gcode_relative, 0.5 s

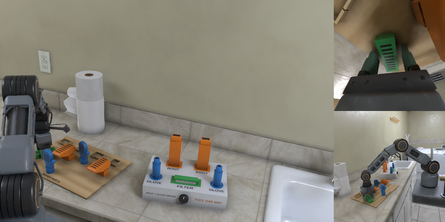R 498 293 27, 0 0 -100, -58 -81 0, 57. Base. Camera -450 -578 809, 85 30 -42, 36 -93 6

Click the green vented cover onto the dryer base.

G91 G1 X0.0 Y0.0 Z0.0 A0.0 B0.0 C0.0 S20.5
